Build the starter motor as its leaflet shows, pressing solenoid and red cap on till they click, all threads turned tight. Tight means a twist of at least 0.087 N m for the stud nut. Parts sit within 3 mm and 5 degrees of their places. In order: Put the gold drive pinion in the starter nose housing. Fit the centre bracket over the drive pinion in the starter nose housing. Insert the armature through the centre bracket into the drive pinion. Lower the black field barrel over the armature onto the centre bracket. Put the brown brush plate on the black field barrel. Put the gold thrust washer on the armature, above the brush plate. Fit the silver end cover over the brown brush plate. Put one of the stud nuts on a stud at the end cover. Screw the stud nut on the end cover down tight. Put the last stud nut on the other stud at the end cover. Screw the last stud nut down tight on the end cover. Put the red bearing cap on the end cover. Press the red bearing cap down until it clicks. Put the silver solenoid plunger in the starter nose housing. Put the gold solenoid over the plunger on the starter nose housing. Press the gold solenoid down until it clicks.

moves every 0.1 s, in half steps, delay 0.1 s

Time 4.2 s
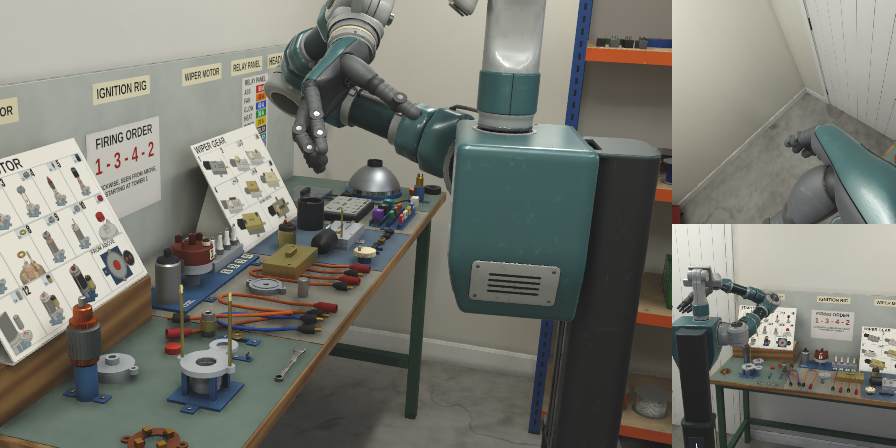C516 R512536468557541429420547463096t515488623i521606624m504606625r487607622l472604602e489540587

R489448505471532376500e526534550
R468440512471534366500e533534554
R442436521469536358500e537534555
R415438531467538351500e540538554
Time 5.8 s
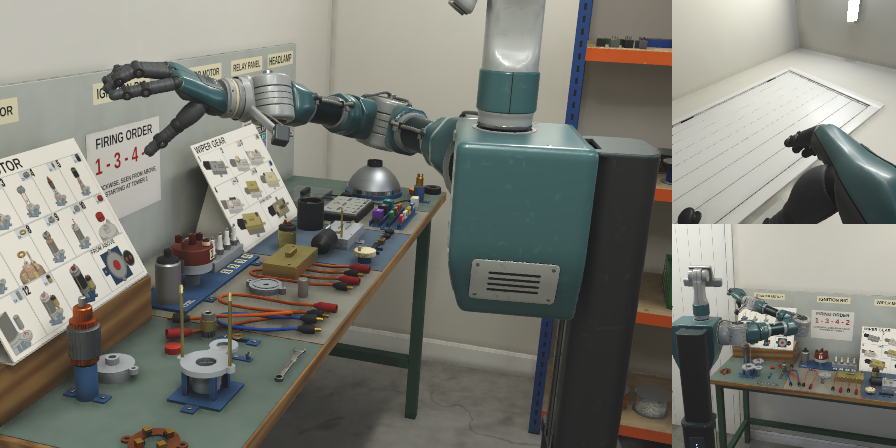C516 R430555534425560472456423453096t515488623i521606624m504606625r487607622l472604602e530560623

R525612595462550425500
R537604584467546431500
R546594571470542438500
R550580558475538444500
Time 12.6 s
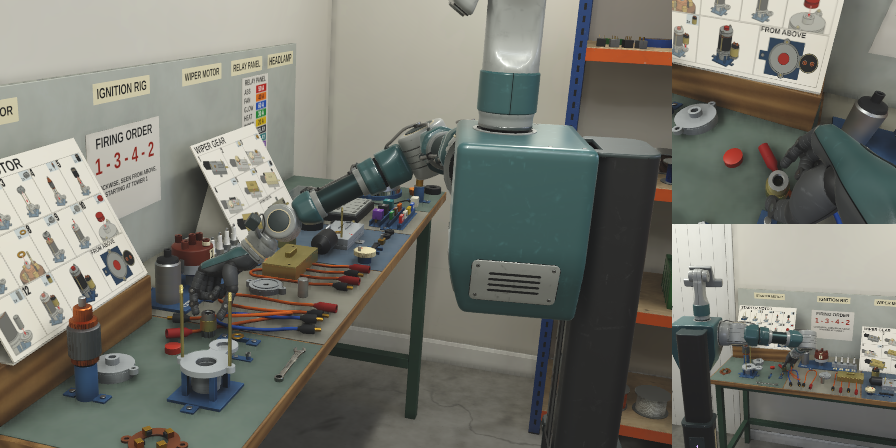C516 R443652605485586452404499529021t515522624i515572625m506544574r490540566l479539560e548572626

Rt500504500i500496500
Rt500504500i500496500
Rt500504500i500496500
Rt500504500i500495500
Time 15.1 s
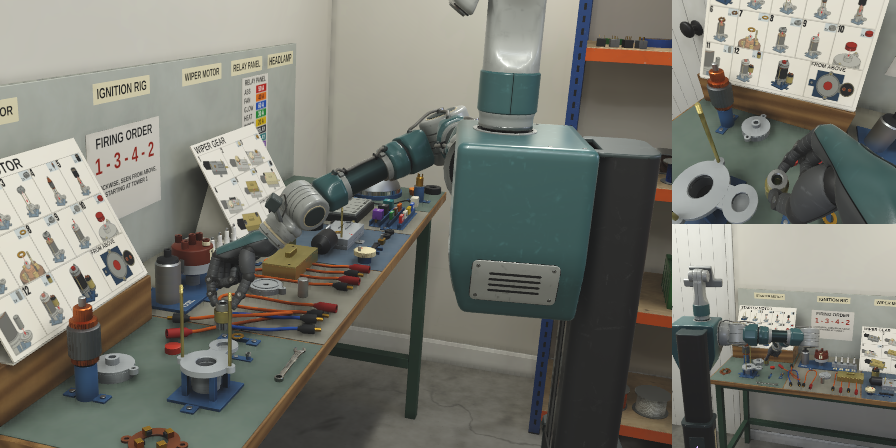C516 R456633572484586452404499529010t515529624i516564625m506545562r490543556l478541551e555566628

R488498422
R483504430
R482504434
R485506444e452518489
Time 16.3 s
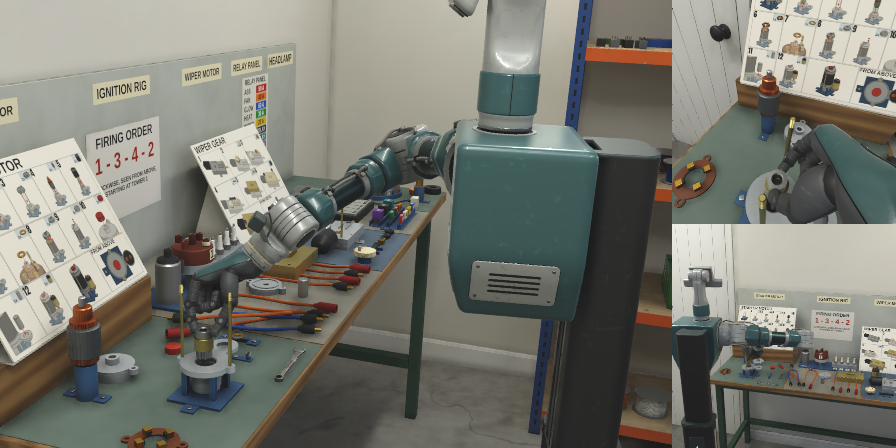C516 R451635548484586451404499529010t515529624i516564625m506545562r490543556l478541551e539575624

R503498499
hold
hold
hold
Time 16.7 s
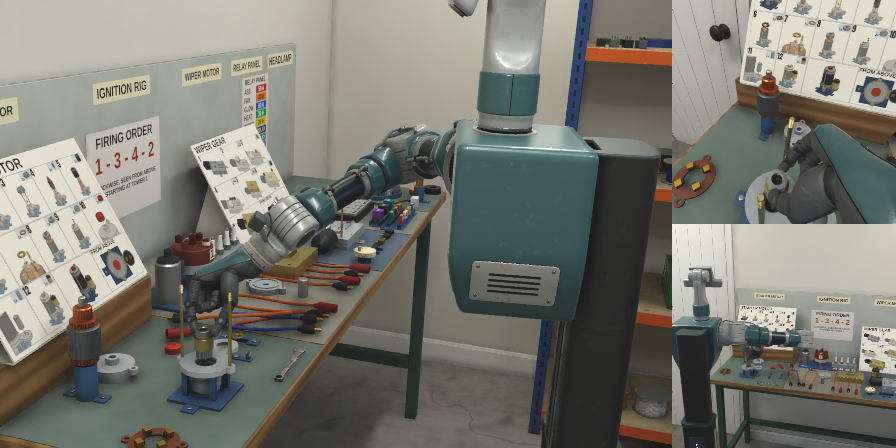C516 R451635549484586451404499529010t515529624i516564625m506545562r490543556l478541551e539574624

R502500497
R505502496499500502500
R505506496497500501500
R505508496497500501500
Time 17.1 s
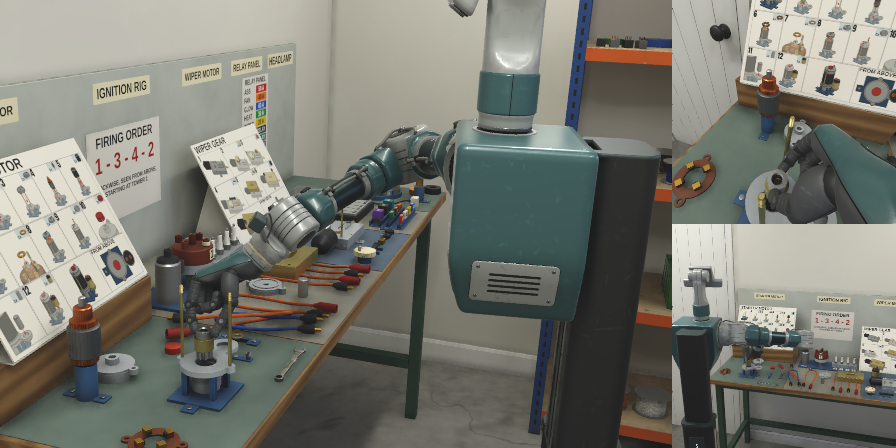C516 R452635548484586451404499529010t515529624i516564625m506545562r490543556l478541551e539575624

R505510496497500501500t503516496
R504510498
R501510498
R502510497
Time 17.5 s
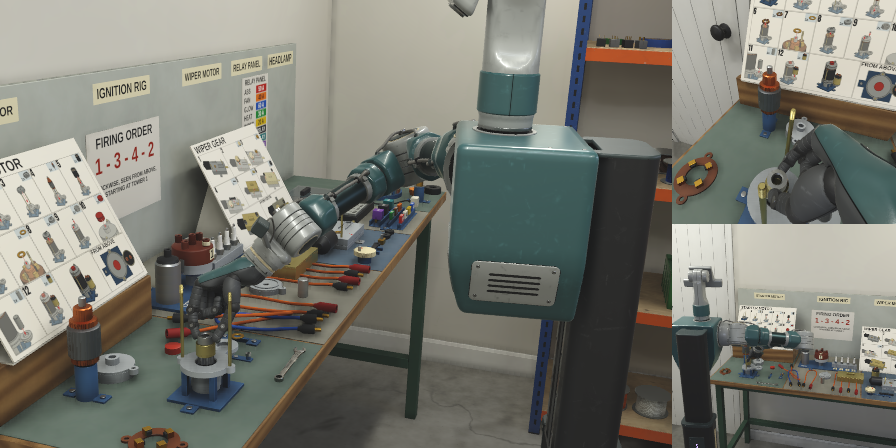C516 R452638548484585449404499529010t516529624i516564625m506545562r490543556l478541551e540576624

R502510497
R501510498
R501510498
R502510497
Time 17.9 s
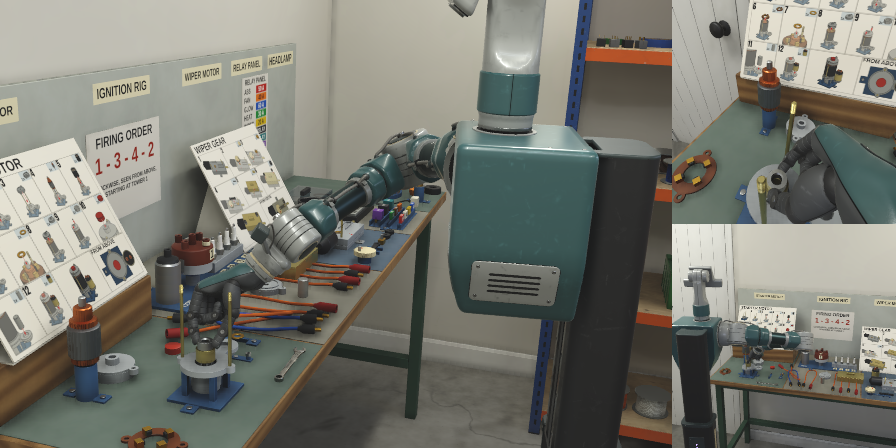C516 R452640548484585449404499529010t516529624i516564625m506545562r490543556l478541551e539577624

R502508497
R502508497
R501510498
R501510498
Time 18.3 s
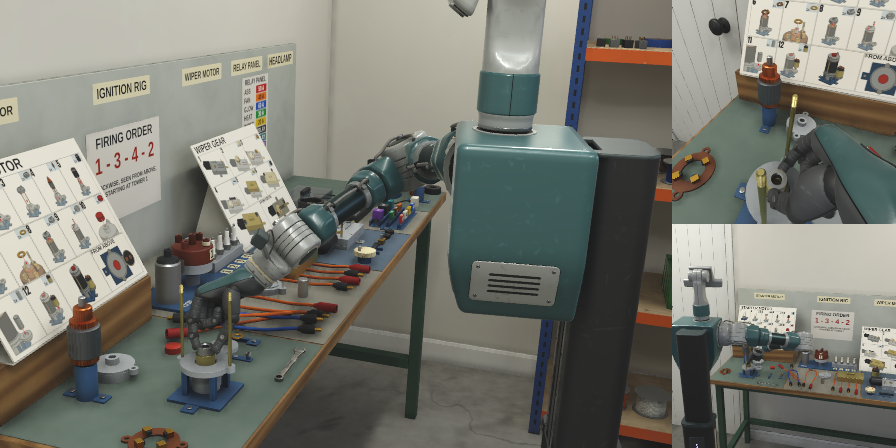C516 R452642548484585449404499529010t516529624i516564625m506545562r490543556l478541551e539578623

R501510498
R504510498
R504510498
R501506498
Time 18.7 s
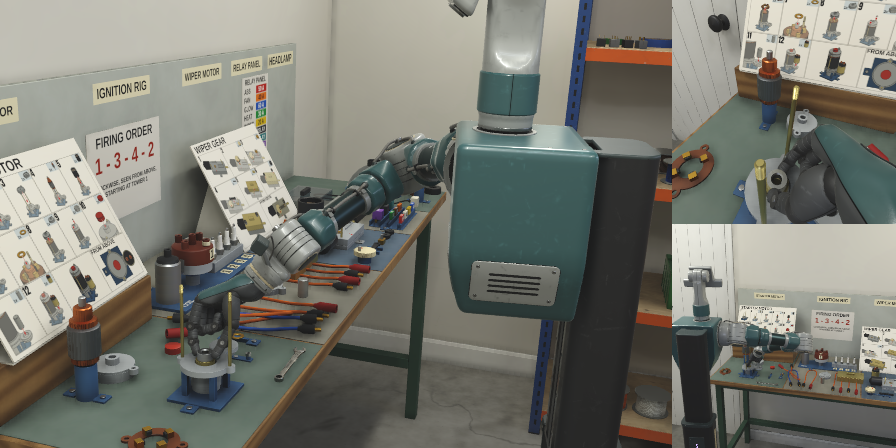C516 R452645548484585449404499529010t516529624i516564625m506545562r490543556l478541551e539579623

R501502498
hold
hold
R501498498
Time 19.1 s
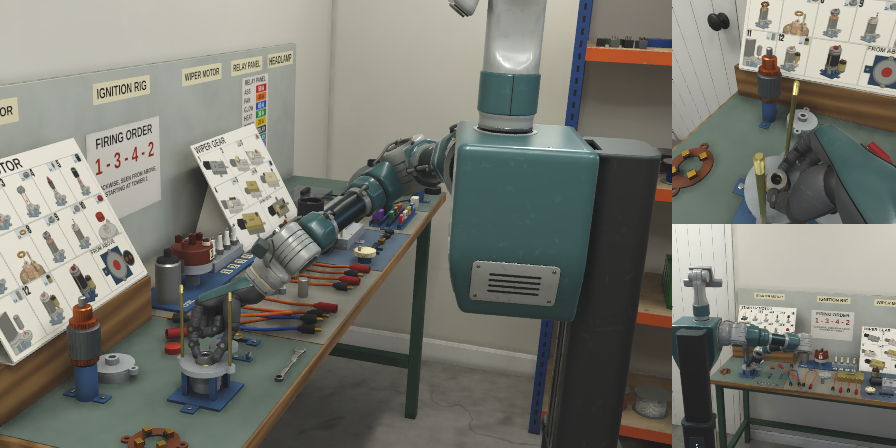C516 R452646548484585449404499529010t517529624i516564625m506545562r490543556l478541551e539580623

hold
hold
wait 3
Rt500508498i501492498
Rt501500500i500499500
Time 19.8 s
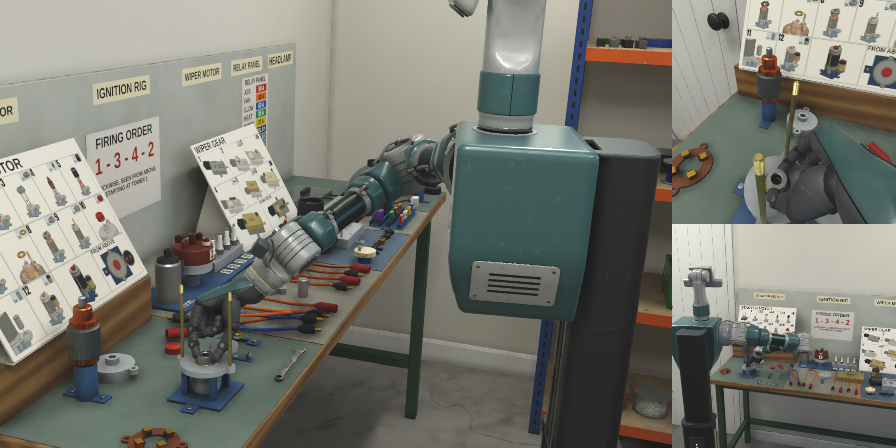C516 R452646548484585449404499529010t517529625i516564625m506545562r490543556l478541551e539580623

Rt500499500i500501500
R502500497t500498500i500501500
Rt500498500i500502500
Rt500497500i500503500
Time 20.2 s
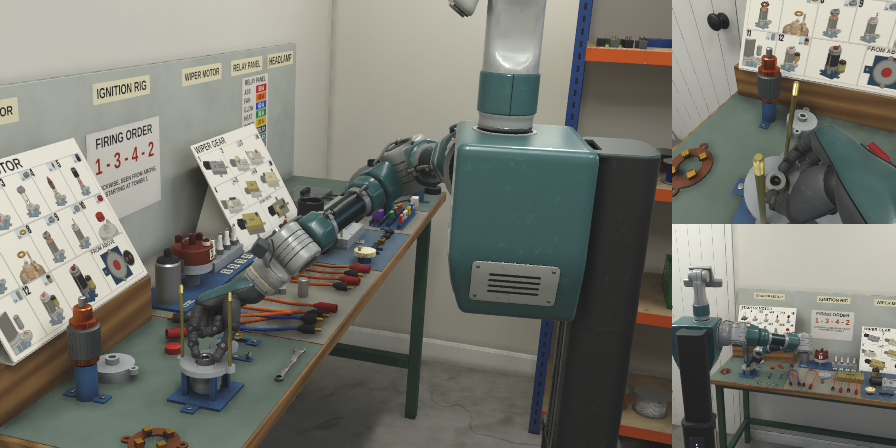C516 R452646548484585449404499529013t517527625i516566626m506545562r490543556l478541551e539580623

Rt499491500i500508500m500499504r500500503l500500502
Rt499489500i500508500m500498507r500499504l500499503
Rt498490499m500499508r500498507l501498506
Rt498493499m500500506
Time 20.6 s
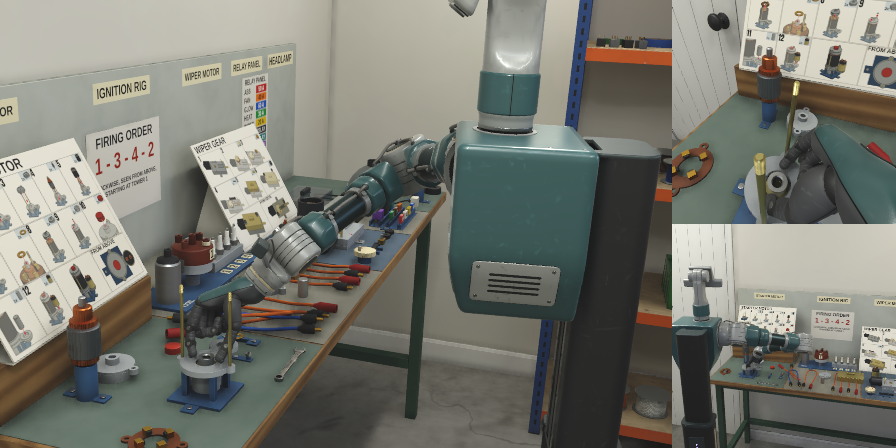C516 R452646548484585449404499529025t517519625i516574626m506543568r490542559l478541553e539580623

Rt497496499i499501500m500500505r500501503l500500503
Rt498498500r500500502l500500502
R502486497t498499500m500500502r500500502l500500502
R502466497t500504500i500496499r500499502
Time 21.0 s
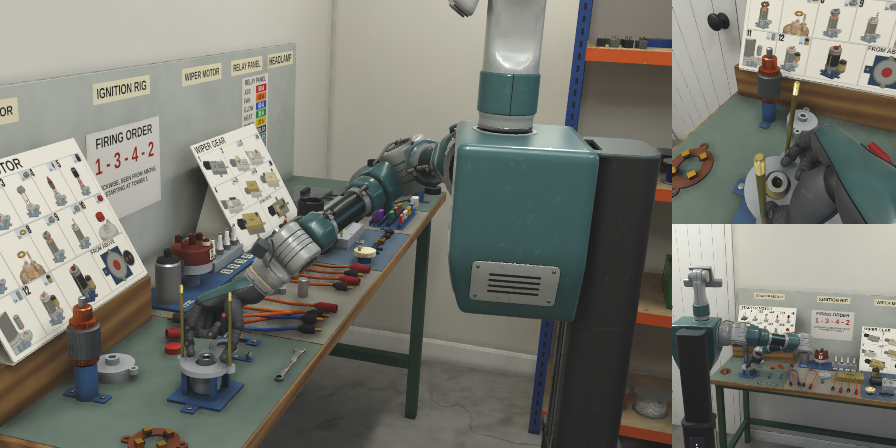C516 R452645548484585449404499529029t515515624i515575626m506543574r490541564l478540558e539579623

R502436497t501510499i501490498m500500498r500500499l501500499
R501408498t502516498i502485497m500500497r500500497l501500497
R502392497t501500501i500504501m500500501r500499501l500500501
R502392497r500500502l500500502
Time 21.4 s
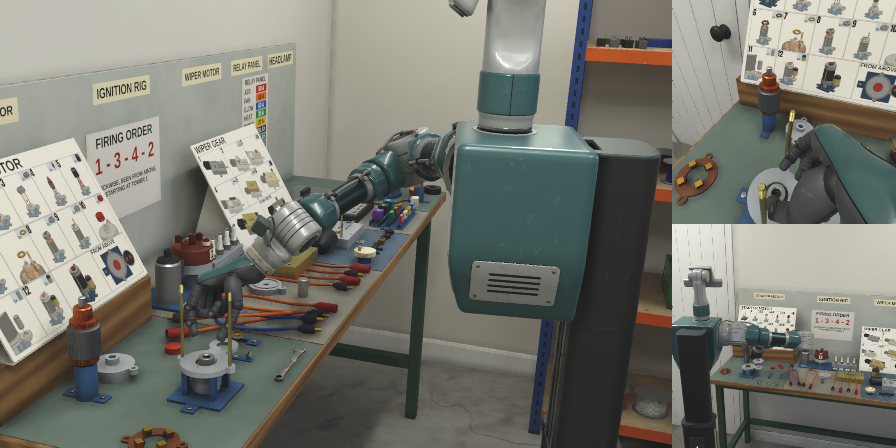C516 R452631548484585450404499530012t516526623i516564623m506543572r490541563l479539557e541573625

R502406497r500500502l500500502
R501430496r500500501
R502458497e503480502
R502482497
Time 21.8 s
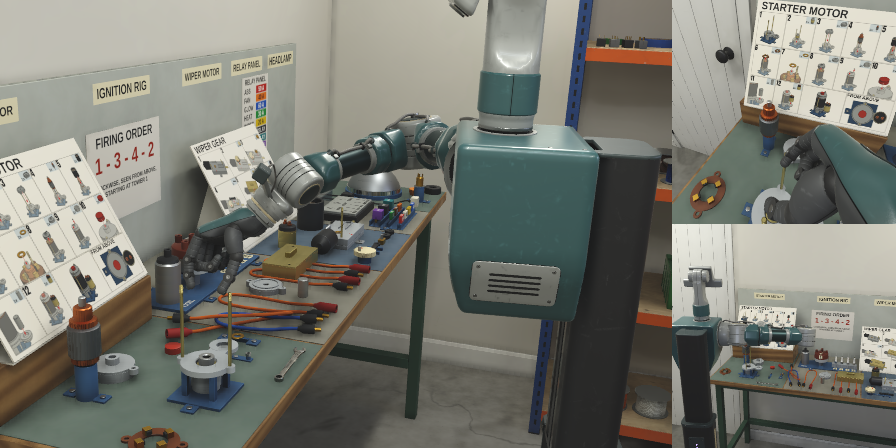C516 R452613548484585450404499529025t515519624i515575626m506543574r490540566l479539559e542567626

R501494498
hold
hold
R504484508502500501500t500495500i500505500
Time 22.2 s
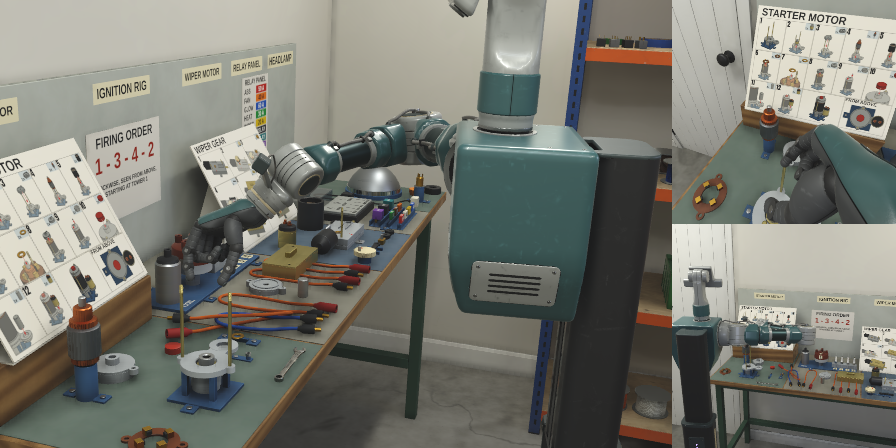C516 R452612548484585450404499529025t515519625i515575626m506543574r490540566l479539559e542567626

R506474523504498501500t500490500i500510500
R513488552507494500500t500485500i500515500
R516512579510492500500t500483500i500517500
R517526595510492500500t500482499i500517499
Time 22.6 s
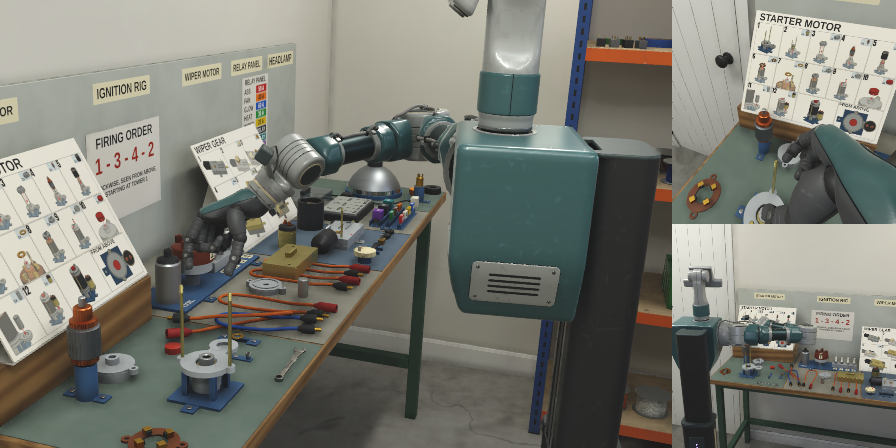C516 R453610557485587453404498527043t515507625i515588626m506543574r490540566l479539559e551564627

R518530597510492500500t500484498i500515498
R518530597512492501500
R518530597513490499500
R518530597513490499500
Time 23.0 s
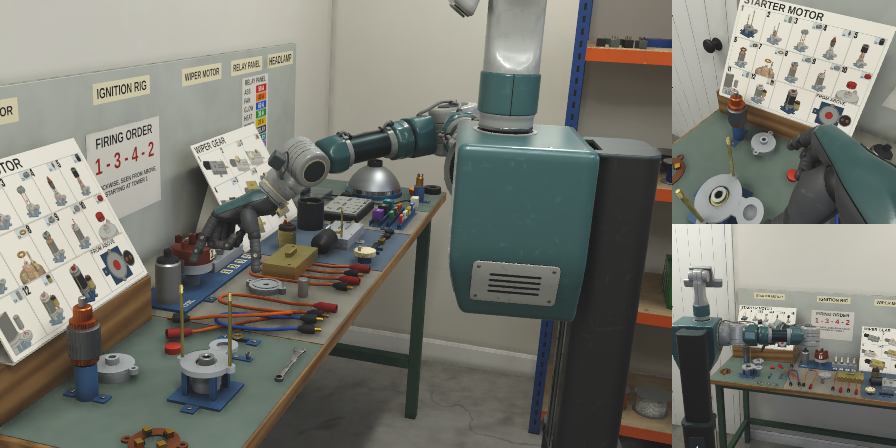C516 R457616578488590459402496521070t515489623i515605624m506543574r490540566l479539559e563561628

R518530597513492499500t500499500
R519530596513492499500
R519528596513490499500
R518528597513490499500
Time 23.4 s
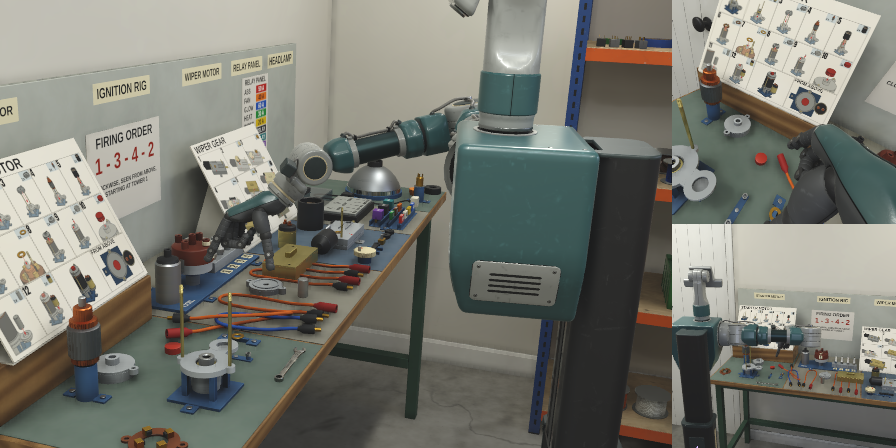C516 R460623600491594466401496514072t515488623i515606624m506543574r490540566l479539559e569560627

R518528597513490502500
R518530597514490500500
R521530597513490499500
R519530596513490499500
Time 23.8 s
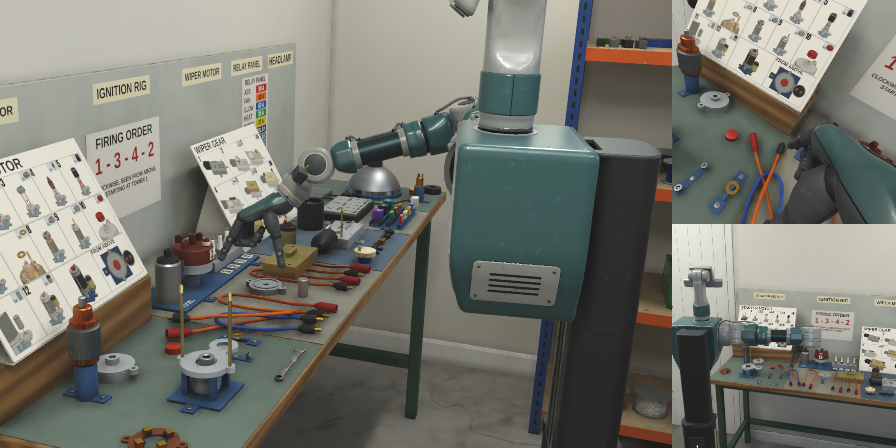C516 R463630621493596474400495507072t515488623i515606624m506543574r490540566l479539559e569560627

R519530596513492499500
R519528596513492499500
R518528597514490500500
R518530597514490500500
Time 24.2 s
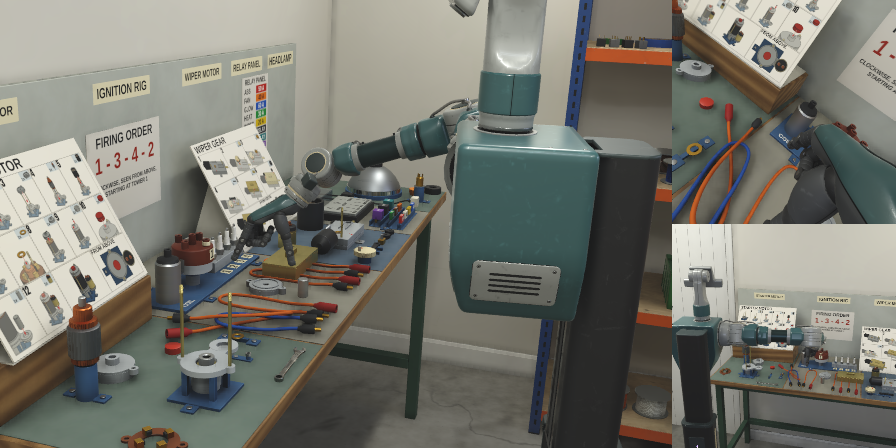C516 R467637643496598482400496500072t515488623i515606624m506543574r490540566l479539559e566562628

R517530595513490499500
R516530589513492499500e448522501
R516532579512492501500
R511532551509494501500
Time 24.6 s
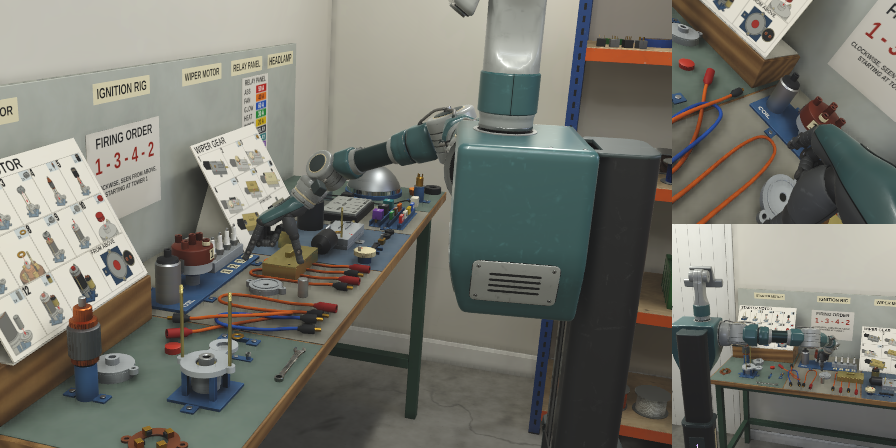C516 R470644663497599490400496493072t515488623i515606624m506543574r490540566l479539559e556566628

R508534520
R503522502
hold
R502498497
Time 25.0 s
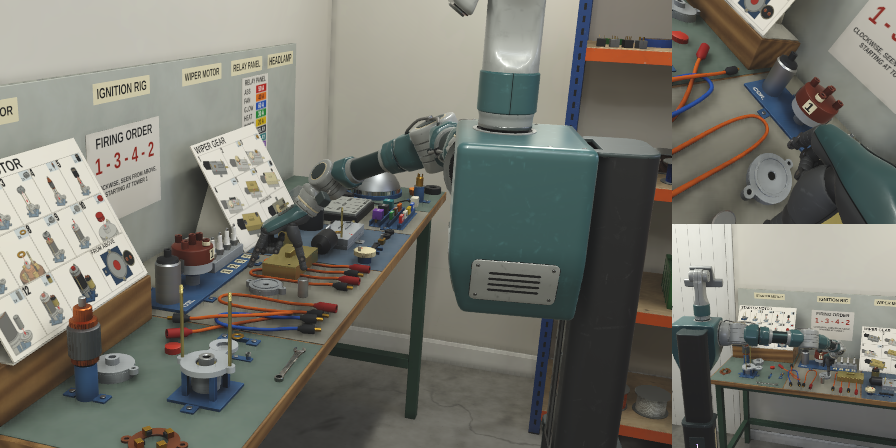C516 R471650669497600492400496491072t515488623i515606624m506543574r490540566l479539559e553569627

hold
hold
hold
R501496496
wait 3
R494510498501500498500
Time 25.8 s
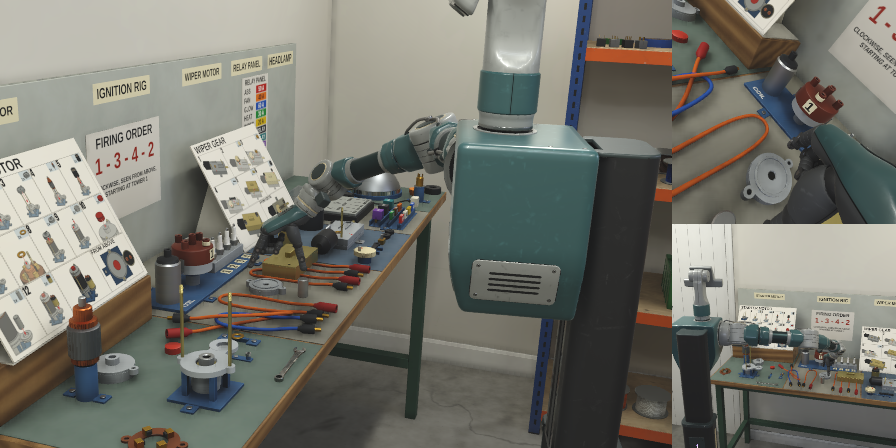C516 R471650669497600492400496491072t515488623i515606624m506543574r490540566l479539559e553569627

R486526500
R481538499
R486542500e456546487
R494536498e467544487
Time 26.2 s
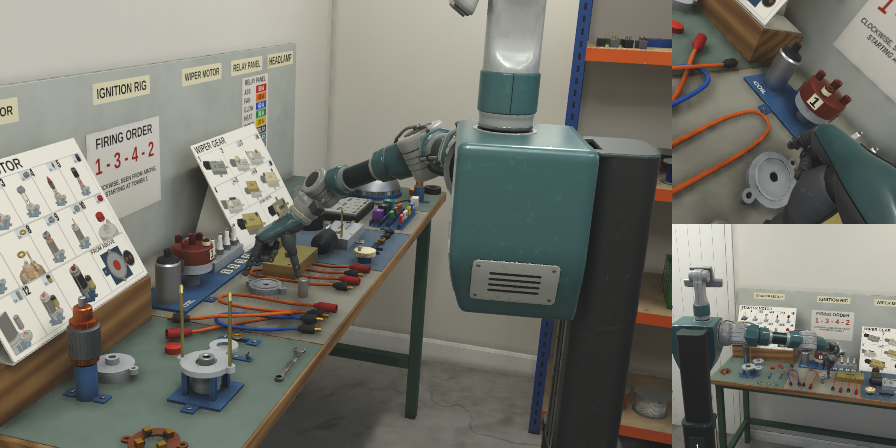C516 R467658669498600492400497491072t515488623i515606624m506543574r490540566l479539559e545575625

R502528497e478538490
R502514497
hold
hold
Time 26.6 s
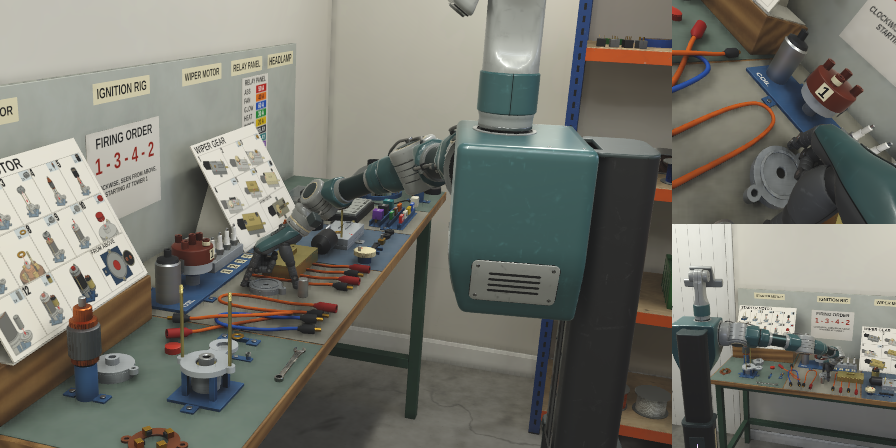C516 R467662669498600492400497492072t515488623i515606624m506543574r490540566l479539559e543579624

hold
R503496495t500510501i500496501
hold
Ri500496501
Rt500506500i500493500
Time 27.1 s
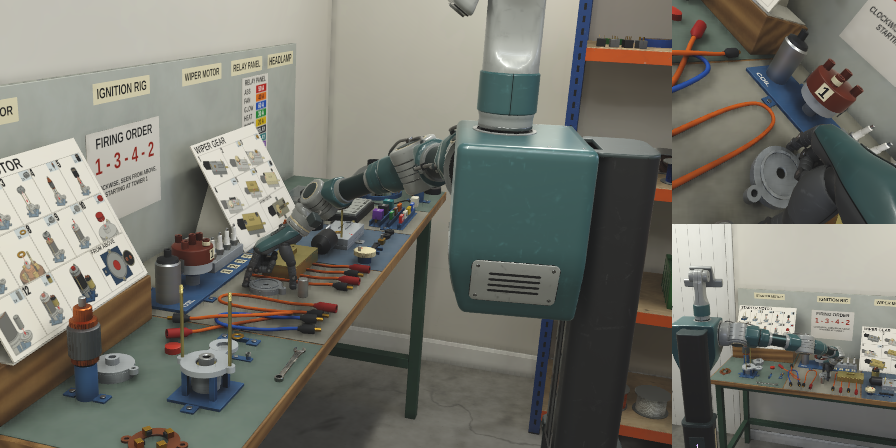C516 R467662669498600492400497492060t515497624i515601625m506543574r490540566l479539559e544579624

Rt500507500i500493500
Rt500507500i500499500
Rt500507500
Rt500507500
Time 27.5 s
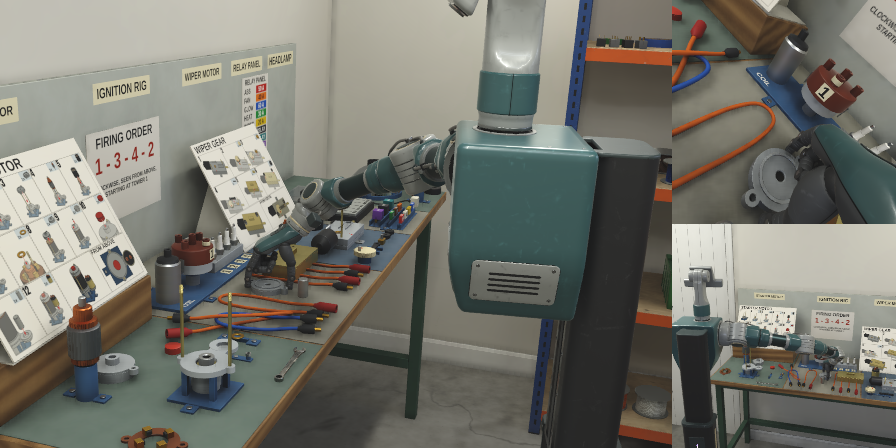C516 R467662669498600492400497492050t515505624i515598625m506543574r490540566l479539559e544579624

Rt500506500
Rt500502501i500497501
Rt500505500i500492501m500500499r500500499
Rt500512500i500485502m500500497r500500497l500500498
Rt501519498i501479501l501500497
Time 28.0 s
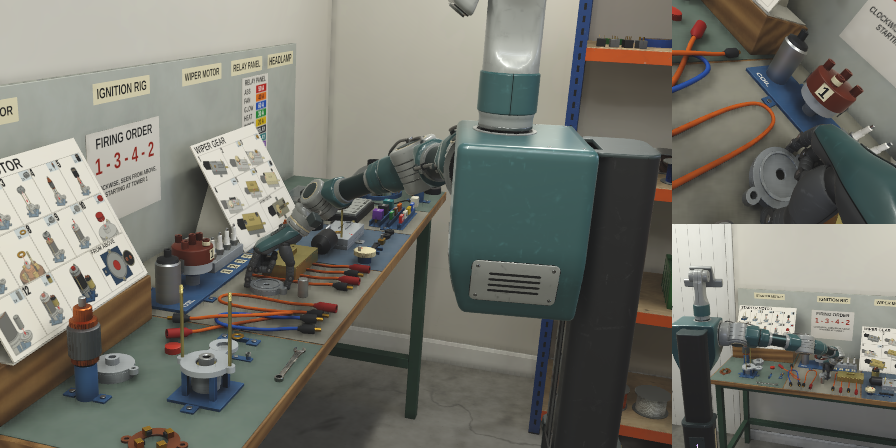C516 R467662669498600492400497492045t515509625i515596626m506543574r490540565l479539559e544579624

Rt501519498i501481501m500500497r500500497
Rt501520498i501481501m500500497r500500497l501501498
Rm500500497r500500497l500500498
Rm500500497r500500497l500500498
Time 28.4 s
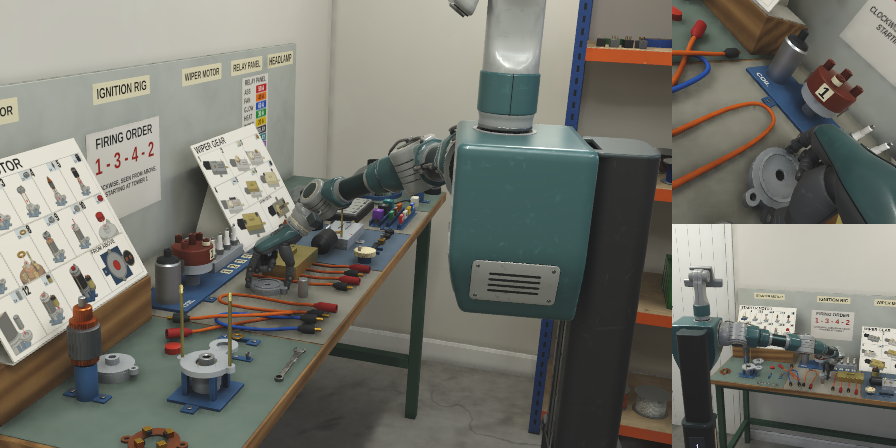C516 R467662669498600492400497492044t515510625i515594626m506543570r490540562l479540556e544579624

hold
Rm500500497r500501497l500501498
R502486494
R501466491m500500497l500501498
R499450473500498500500m500501498r499501498l500501498
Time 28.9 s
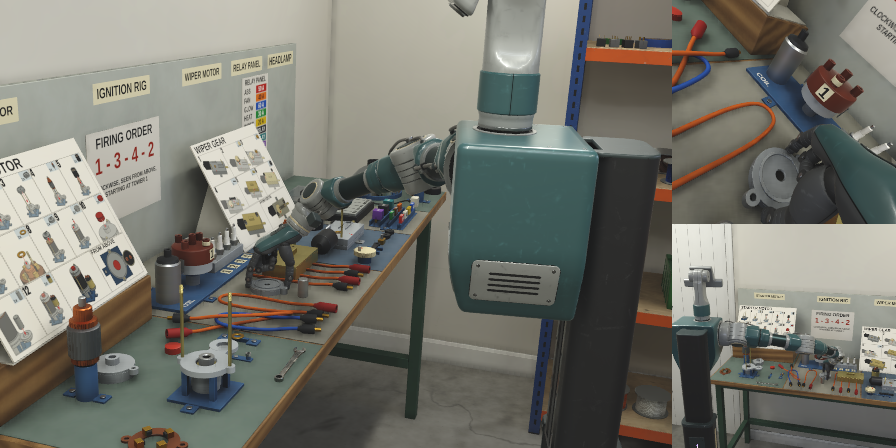C516 R467661669498600492400497491044t515510625i515594626m506543565r490541558l479541553e545577625

R494448438
R491452407500498500500
R489456393500496500500t502520498m500501499r500502499
R487456392
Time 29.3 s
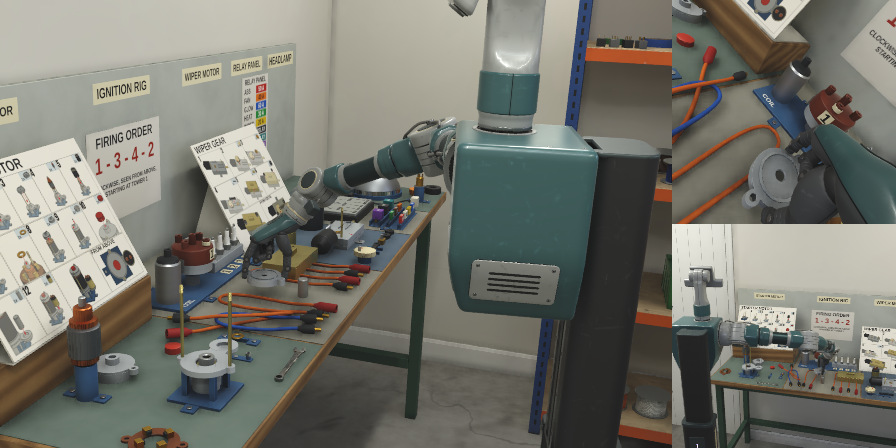C516 R466651656498600493401497490045t515510625i515594626m506544564r490542556l478542551e557567628

R486458393499496502500
R488458394499496502500
R488456394497496501500
R487456392498496499500
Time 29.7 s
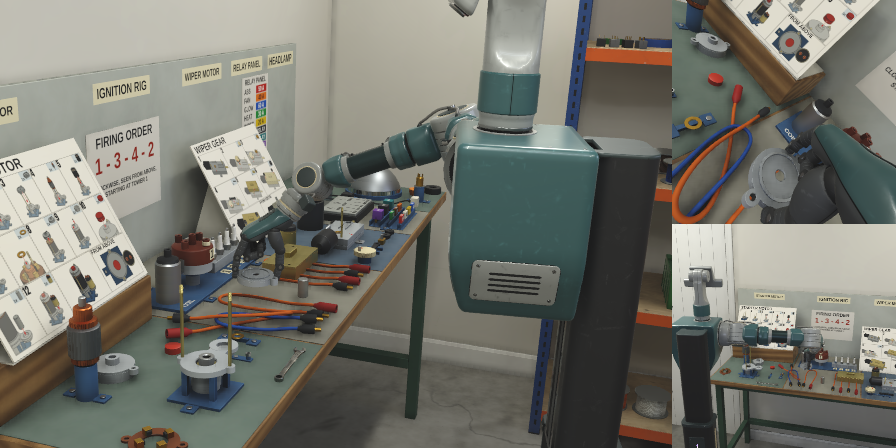C516 R463642634497600493401496487045t515510625i515594626m506545563r490543556l478542551e564563628

R489458393498496499500
R487458392500496500500
R488458394500496500500
R489458393
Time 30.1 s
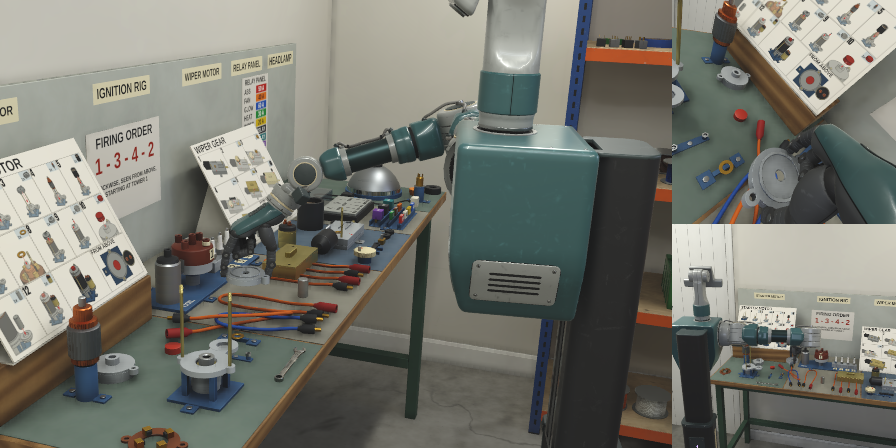C516 R460633612497600493401496484045t515510625i515594626m506545563r490543556l478542551e564562628

R488458394498496499500
R488458394
R488458394499496502500
R489458393499496502500
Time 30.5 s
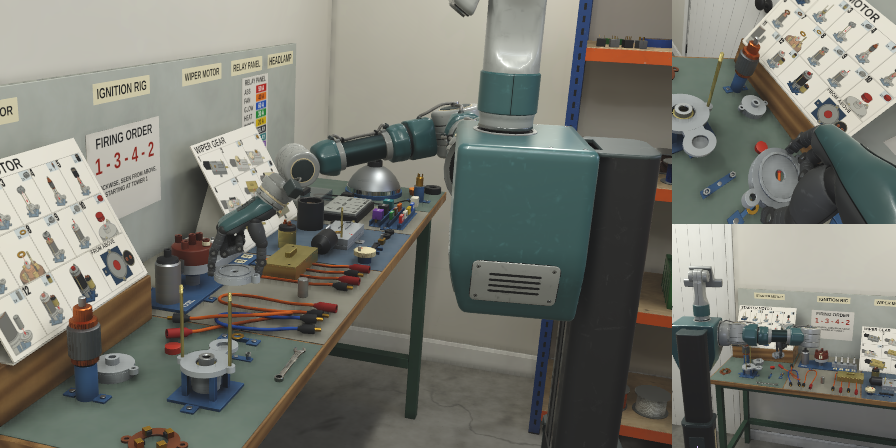C516 R458625590498600492402496481045t515510625i515594626m506545563r490543556l478542551e558564628

R489458393498496499500
R488458394498496499500e439510494
R488460394500496500500
R488460397500496500500
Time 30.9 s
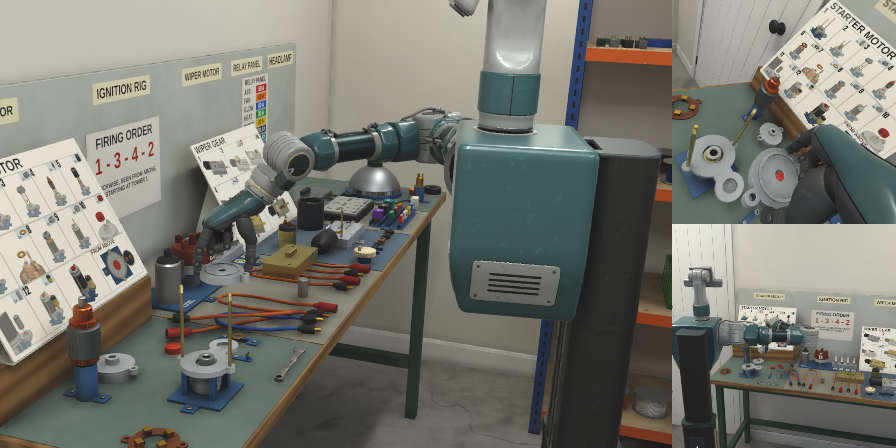C516 R455616568498600491402496479045t515510625i515594626m506545563r490543556l478542551e546567627

R490462401500496500500
R492474419
R496498446500498500500
R499512473
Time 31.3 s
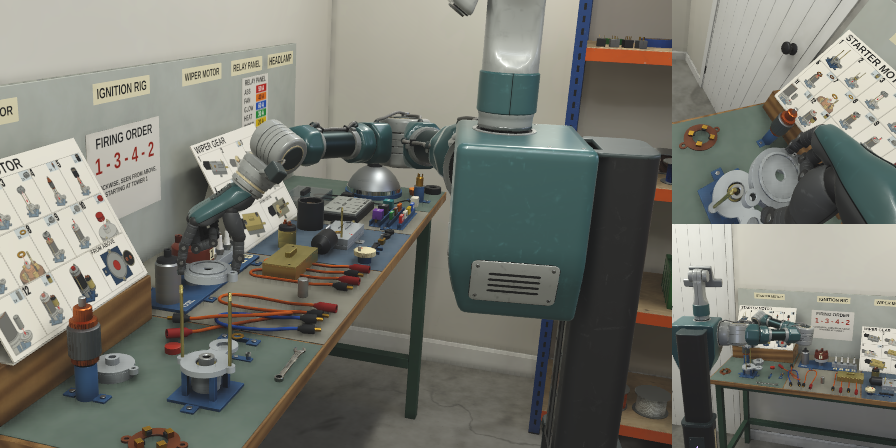C516 R453610550498600492403496477045t515510625i515594626m506545563r490543556l478542551e532570623

hold
hold
R502498497
hold
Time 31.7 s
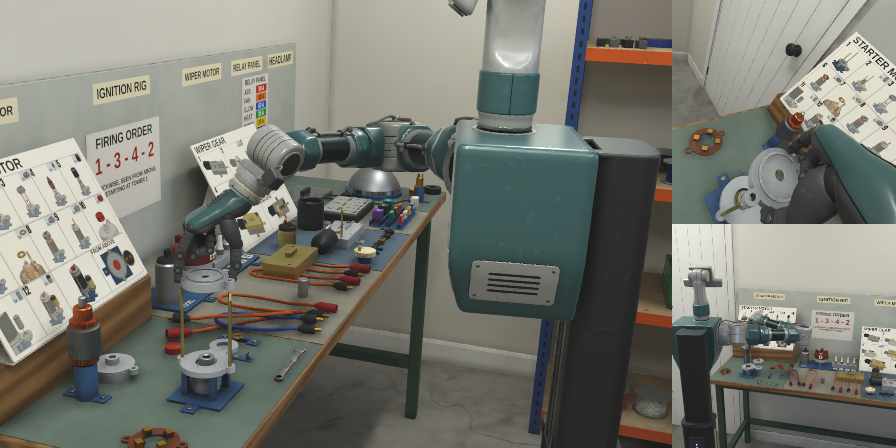C516 R453611548498600491403496476045t515510625i515594626m506545563r490543556l478542551e531570622

hold
hold
R502500497
hold
hold
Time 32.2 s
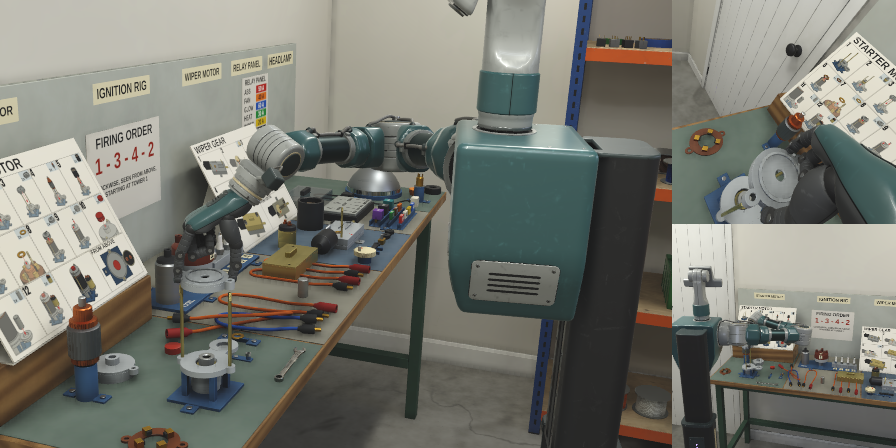C516 R453612548498600491403496476045t515510625i515594626m506545563r490543556l478542551e531570622

R501498498
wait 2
R503502499
R503506499498500499500
R503508499
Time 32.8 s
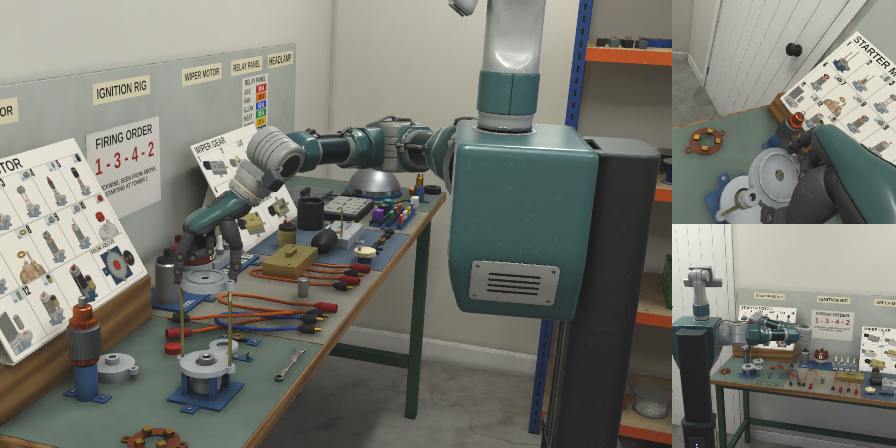C516 R453613548498600491403496476045t515510625i515594626m506545563r490543556l478542551e532571623

R501510498
R501510498
R502510497
R502508497
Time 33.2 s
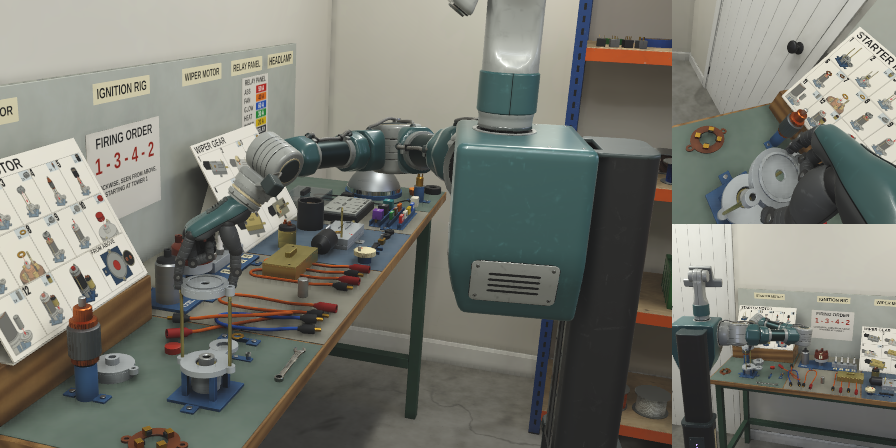C516 R453615548499600490403496476045t515510625i515594626m506545563r490543556l478542551e532571622

R502504497
hold
hold
R502514497
R502532497
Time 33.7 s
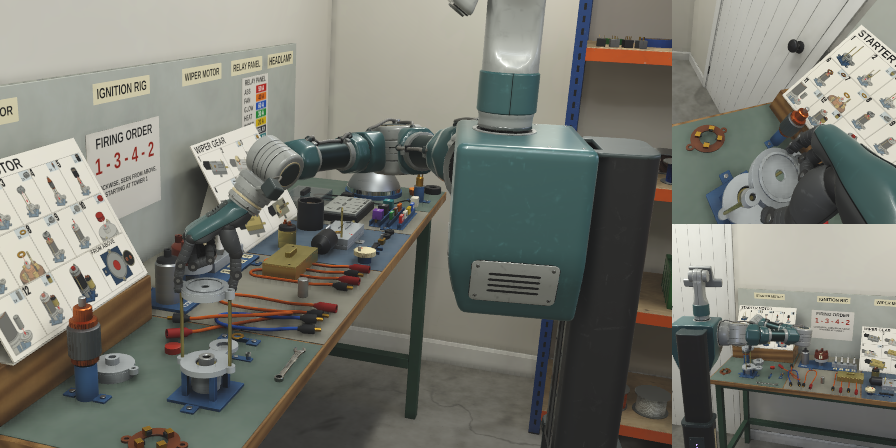C516 R453616548499600490403496476045t515510625i515594626m506545563r490543556l478542551e532572622

R501542498e506508502
R501542498e504508501
R501540498e504510501
R502542497
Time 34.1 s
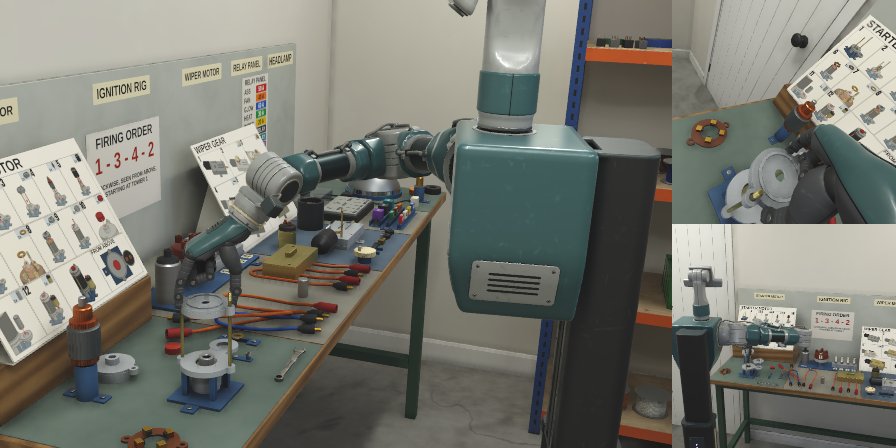C516 R453625548499600490403496476045t515510625i515594626m506545563r490543556l478542551e532575622

R502542497
R504542498
R503542499
R501542498
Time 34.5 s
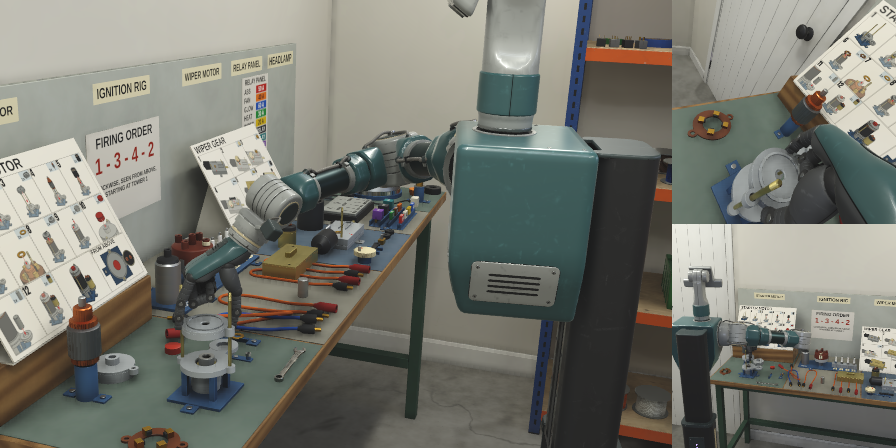C516 R453634548499600490403496476045t515510625i515594626m506545563r490543556l478542551e533578621

R501540498
R502538497
R502530497
R502524497
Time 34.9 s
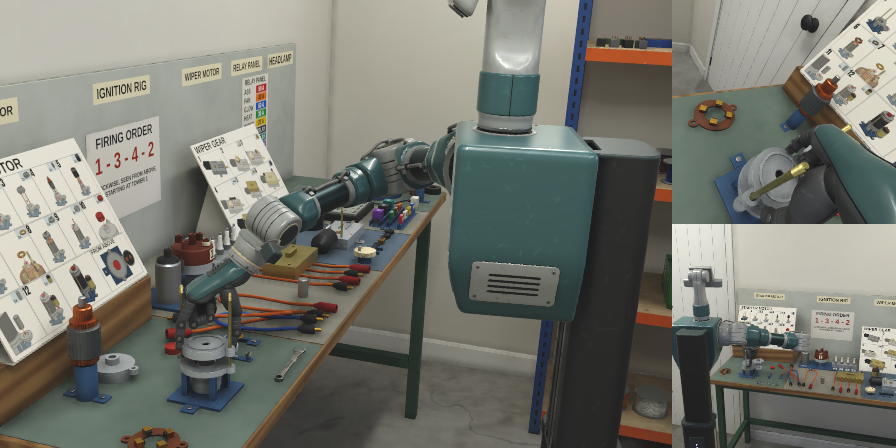C516 R453643548499599490403496476045t515510625i515594626m506545563r490543556l478542551e532582620

R501512498
hold
hold
Rt502515499i500487501
